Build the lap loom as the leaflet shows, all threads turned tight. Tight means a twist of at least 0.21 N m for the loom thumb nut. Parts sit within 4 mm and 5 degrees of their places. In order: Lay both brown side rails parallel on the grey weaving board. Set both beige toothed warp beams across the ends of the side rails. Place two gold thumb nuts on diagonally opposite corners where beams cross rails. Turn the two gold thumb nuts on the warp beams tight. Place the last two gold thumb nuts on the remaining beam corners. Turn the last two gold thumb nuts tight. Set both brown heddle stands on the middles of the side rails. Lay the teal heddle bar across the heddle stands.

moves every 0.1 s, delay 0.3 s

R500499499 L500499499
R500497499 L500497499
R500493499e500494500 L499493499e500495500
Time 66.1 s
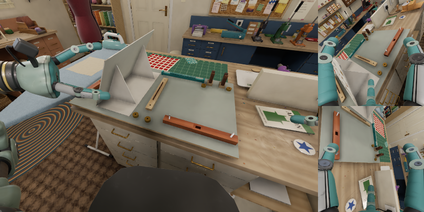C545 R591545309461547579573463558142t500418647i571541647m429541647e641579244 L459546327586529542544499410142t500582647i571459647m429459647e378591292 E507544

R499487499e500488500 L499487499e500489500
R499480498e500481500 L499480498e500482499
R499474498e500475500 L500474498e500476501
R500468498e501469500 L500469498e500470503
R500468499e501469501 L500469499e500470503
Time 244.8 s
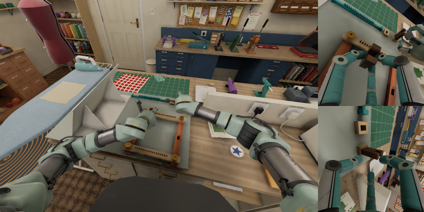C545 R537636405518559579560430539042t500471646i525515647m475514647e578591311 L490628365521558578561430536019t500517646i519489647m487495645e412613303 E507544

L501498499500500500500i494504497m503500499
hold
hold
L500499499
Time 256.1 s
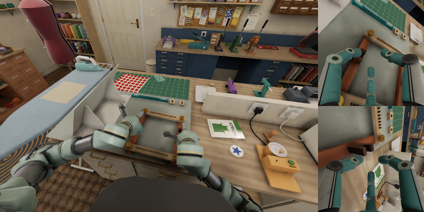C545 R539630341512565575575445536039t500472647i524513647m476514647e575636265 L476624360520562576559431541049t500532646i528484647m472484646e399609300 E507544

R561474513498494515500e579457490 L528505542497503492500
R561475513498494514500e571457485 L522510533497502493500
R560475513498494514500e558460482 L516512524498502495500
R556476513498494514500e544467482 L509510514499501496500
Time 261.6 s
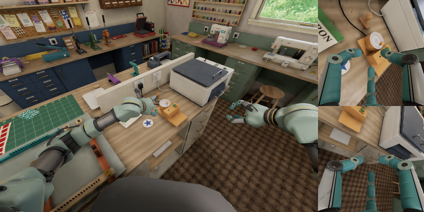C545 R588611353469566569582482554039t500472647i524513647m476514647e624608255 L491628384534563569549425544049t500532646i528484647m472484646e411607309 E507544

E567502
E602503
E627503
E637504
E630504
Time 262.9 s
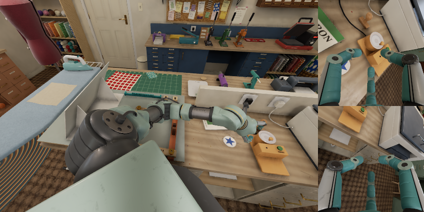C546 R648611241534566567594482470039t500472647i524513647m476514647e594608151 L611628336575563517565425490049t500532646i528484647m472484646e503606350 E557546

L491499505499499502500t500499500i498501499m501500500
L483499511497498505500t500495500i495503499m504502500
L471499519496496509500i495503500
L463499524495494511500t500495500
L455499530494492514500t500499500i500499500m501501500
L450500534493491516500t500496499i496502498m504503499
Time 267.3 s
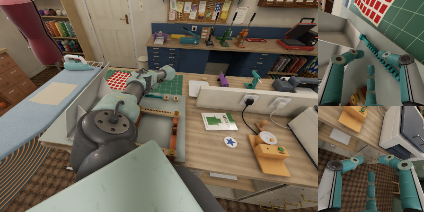C546 R648610241534566567594482470039t500472647i524513647m476514647e595608151 L468641433423563512544539581036t500526647i522487647m478487647e478581369 E557546

hold
hold
L499504498
L499511498
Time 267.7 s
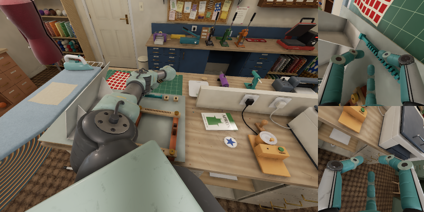C546 R648610241534566567594482470039t500472647i524513647m476514647e594608151 L469641432423563512544539581036t500526647i522487647m478487647e478581369 E557546

L499516498
L499517498500500501500
L500516498
L499514497
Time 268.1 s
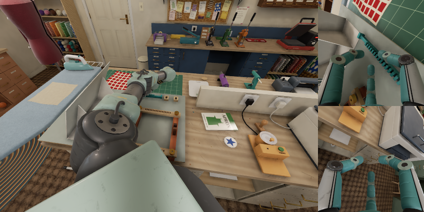C546 R648610241534566567594482470039t500472647i524513647m476514647e595608151 L469644432423563512544539581036t500526647i522487647m478487647e480583368 E557546

L499508497500500500500
hold
hold
hold
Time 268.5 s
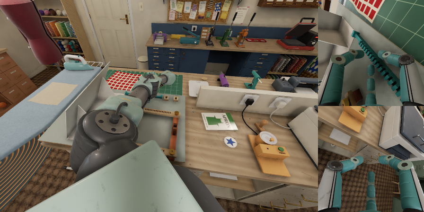C546 R648610241534566567594482470039t500472647i524513647m476514647e594608151 L469650432423562511544539581036t500526647i522487647m478487647e487586366 E557546

hold
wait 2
L498497497
hold
hold
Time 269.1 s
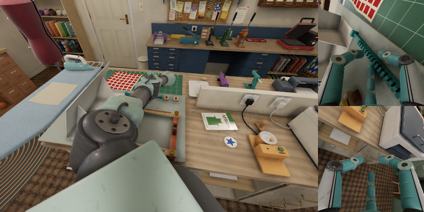C546 R648610241534566567594482470039t500472647i524513647m476514647e594608151 L469650432423563511544539581036t500526647i522487647m478487647e487586366 E557546

hold
Lt500496500i496502500m504502500
Lt500488500i489506500m511506500
Lt500488500i489506500m511506500
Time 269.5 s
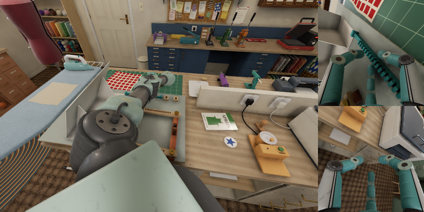C546 R648610241534566567594482470039t500472647i524513647m476514647e594608151 L468650432423563511544539581036t500526647i522487647m478487647e486586366 E557546

Lt500491500
Lt500496498i494504497m506504497
Lt500494497i491505495m509506495
L499496497t500492495i489506493m511507493
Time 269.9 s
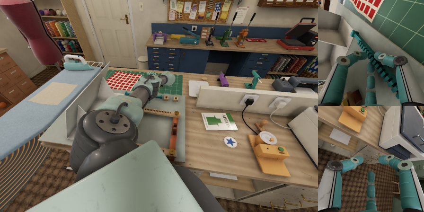C546 R648610241534566567594482470039t500472647i524513647m476514647e594608151 L468650432423563511544539581014t500515647i513493647m487492647e486586366 E557546

L499489497t500492496i492504495
L501480497i495503498m509507495
L508476495500503498500t500495498i500501500m506505497
L519477490499507497500
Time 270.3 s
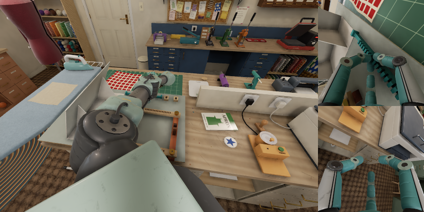C546 R648610241534566567594482470039t500472647i524513647m476514647e594608151 L468649432423563511544539581006t500514646i506496643m489493646e485586366 E557546

L532483480498510496500
L543489470497512496500i499500500m506507496
L548491461497511497500t500493497i498501499e495494502
L548490457497509498500i497502499m507508495
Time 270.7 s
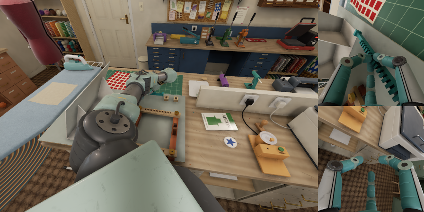C546 R648610241534566567594482470039t500472647i524513647m476514647e595608151 L474642430426565516550539577007t500514646i506497643m489492646e475581368 E557546

L545488454498506499500t500492496i497502498m508509494
L543487453498504498500e517483505
L540486450499502498500e520474506
L535485447500500498500e525465507
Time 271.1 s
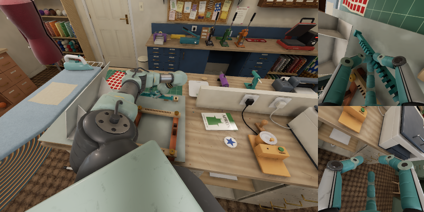C546 R648611241534566567594482470039t500472647i524513647m476514647e594608151 L491640416430568523561539569006t500514646i506497643m489493646e473579369 E557546

L528485443501499499500e525466505
L520485441502498500500e527466503
L508482440503497502500e524462502
L495479441503495504500e522461501
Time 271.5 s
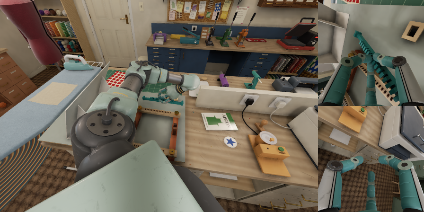C546 R648610241534566567594482470039t500472647i524513647m476514647e594608151 L505635395432569525563538568006t500513646i505497643m489493646e479568372 E557546

L482476444502494505500e512466501
L474474447502493504500
L470474449501492503500i498502499m507510494
L469478451501492502500
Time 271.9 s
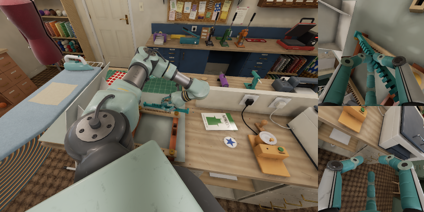C546 R648611241534566567594482470039t500472647i524513647m476514647e594608151 L504629377429566525560538571006t500513646i505497643m489493646e485555372 E557546

L472485456500492502500
L477494464500492501500
L486505477
L493513489
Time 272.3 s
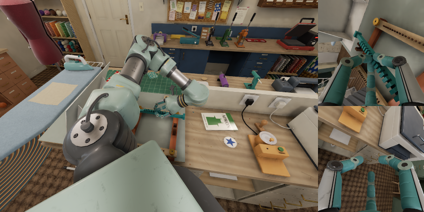C546 R648611241534566567594482470039t500472647i524513647m476514647e594608151 L494621360425564520553538576006t500514646i505497643m489494646e483547373 E557546

L498512497
hold
hold
Li499501499
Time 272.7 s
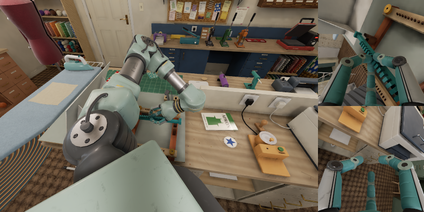C546 R648611241534566567594482470039t500472647i524513647m476514647e594608151 L490625354424563516549539578006t500514646i505497643m489494646e483549373 E557546

hold
hold
hold
L499499501
L499500502i500501500m508510494
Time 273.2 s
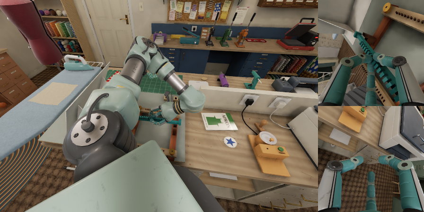C546 R648611241534566567594482470039t500472647i524513647m476514647e594608151 L490625354424563516549538578006t500514646i505497643m489494646e483550373 E557546

hold
hold
hold
L499501499500500502500
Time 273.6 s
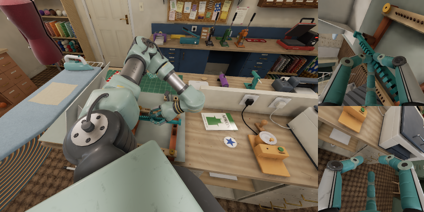C546 R648611241534566567594482470039t500472647i524513647m476514647e594608151 L490625355424563516549538579006t500514646i506497643m489494646e482550373 E557546

L499504498501500505500
L498506498502500507500
L498506498502500506500
L498506499502500504500
L499506499
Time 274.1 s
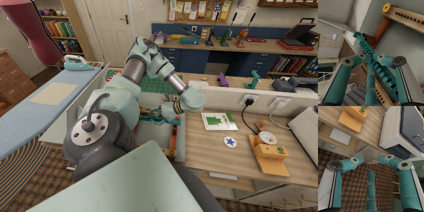C546 R648611241534566567594482470039t500472647i524513647m476514647e594608151 L490626355422560516547540579006t500514646i506497643m489494646e486551372 E557546

L499507499
L499508499
L499510499
L499510499
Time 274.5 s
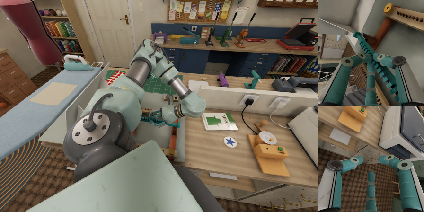C546 R648611241534566567594482470039t500472647i524513647m476514647e594608151 L490629354419556518545540580006t500514646i506497643m489494646e489553372 E557546

L499509500
L499506500
hold
L499500499
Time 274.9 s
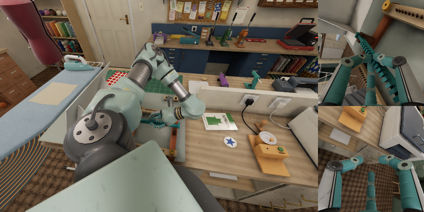C546 R648611241534566567594482470039t500472647i524513647m476514647e594608151 L490632354419556518545540580006t500514646i506497643m489494646e490556372 E557546

hold
hold
Lt500496498i500501500m504505497
Lt500499500i499500500m501500500
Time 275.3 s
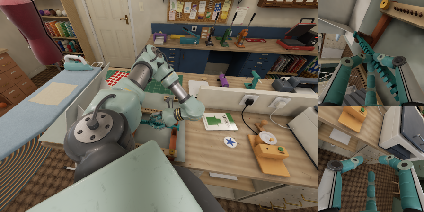C546 R648611241534566567594482470039t500472647i524513647m476514647e594608151 L490634354419556518545540580006t500514646i506497643m489494646e490557372 E557546

Lt500501500i501499500m499499500
Lt500503500i503498500m497499500
Lt500504499i504498500m496499499
Lt500508500i509495502m493497500
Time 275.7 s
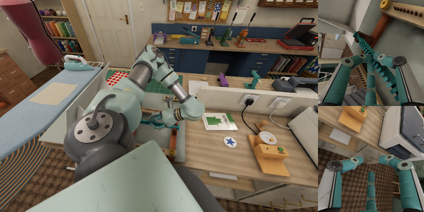C546 R648611241534566567594482470039t500472647i524513647m476514647e594608151 L490634354419556518545540580008t500515646i506497643m488493646e490557372 E557546

Li510494502
Lt500504501i509494503m495497501
Li506496502
hold
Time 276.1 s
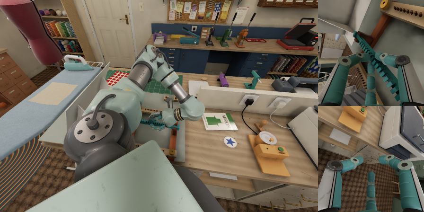C546 R648611241534566567594482470039t500472647i524513647m476514647e594608151 L490634354419556518545540580022t500522646i513493645m483490646e490557372 E557546

hold
Li501499500
L499494499i501499500
L499485499
L502474502500500498500
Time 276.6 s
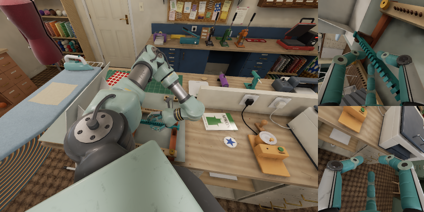C546 R648611241534566567594482470039t500472647i524513647m476514647e594608151 L490634354419556518545540580029t500523647i519489646m480489647e490557372 E557546

L506465506501501496500e489474502
L513464514502502491500e485474501
L521470521504504485500
L527478528505505481500
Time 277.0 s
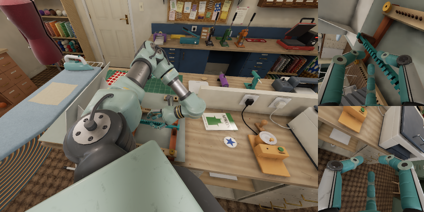C546 R648611241534566567594482470039t500472647i524513647m476514647e594608151 L491627355420558518546539579030t500523647i520489646m480489647e488551372 E557546

L530482531506505480500
L530483531506505480500
L530483531506505479500
L530484530506505479500
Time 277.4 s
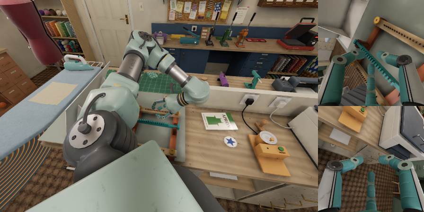C546 R648610241534566567594482470039t500472647i524513647m476514647e595607151 L500617364435572525557524578030t500523647i520489646m480489647e479544373 E557546

L530484530506505479500
L529484530507506479500
L529484530507506479500
L529484530507506479500
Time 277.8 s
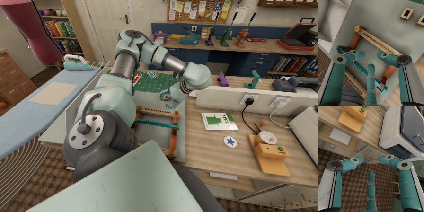C546 R648610241534566567594482470039t500472647i524513647m476514647e595607151 L512613376457584534565503576030t500523647i520489646m480489647e472545373 E557546

L530484531507505479500
L530484531507505479500
L530484530507506479500
L530484530507506479500
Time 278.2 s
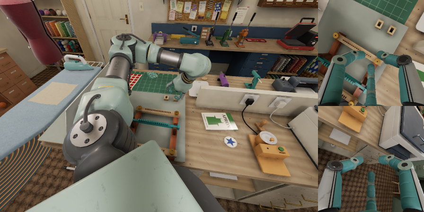C546 R648610241534566567594482470039t500472647i524513647m476514647e595608151 L524607387482588543568480571030t500523647i520489646m480489647e465548373 E557546

L530484530508506479500
L529485530508505479500
L529485530508505479500
L530485530507506479500
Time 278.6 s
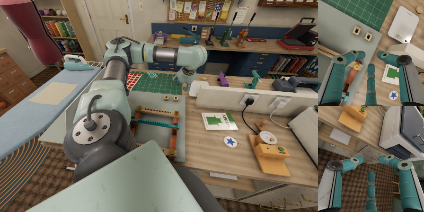C546 R648610241534566567594482470039t500472647i524513647m476514647e595608151 L536602399507586551564457564030t500523647i520489646m480489647e461551372 E557546

L530485530508506479500
L528487528507505480500
L525488525507504482500
L521490520506504485500
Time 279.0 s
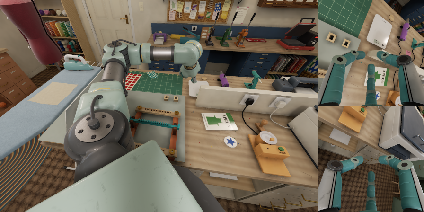C546 R648610241534566567594482470039t500472647i524513647m476514647e595608151 L547597410531576557555437555030t500523647i520489646m480489647e458554372 E557546

L516492514505503489500
L510494508503502493500
L505496503501501496500
L501498500
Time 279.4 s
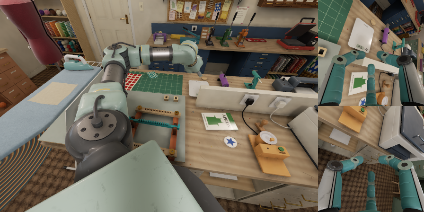C546 R648610241534566567594482470039t500472647i524513647m476514647e595607151 L556593419547564560544424547030t500523647i520489646m480489647e458556372 E557546

hold
hold
hold
hold
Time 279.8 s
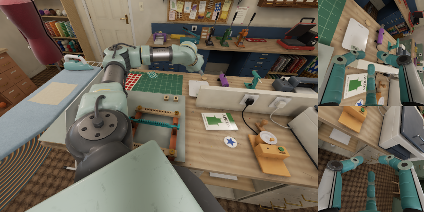C546 R648610241534566567594482470039t500472647i524513647m476514647e595608151 L558593420550562560542422546030t500523647i520489646m480489647e458556372 E557546

hold
hold
hold
hold
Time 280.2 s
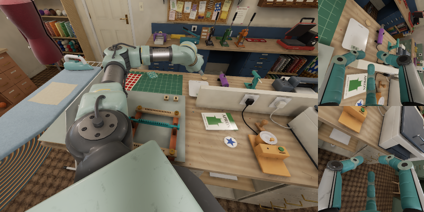C546 R648610241534566567594482470039t500472647i524513647m476514647e595607151 L558593420550562560542422546030t500523647i520489646m480489647e458556372 E557546

hold
hold
hold
hold
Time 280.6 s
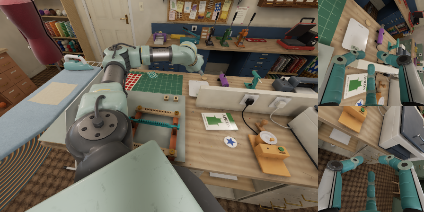C546 R648610241534566567594482470039t500472647i524513647m476514647e595607151 L558593420550562560542422546030t500523647i520489646m480489647e458556372 E557546

done
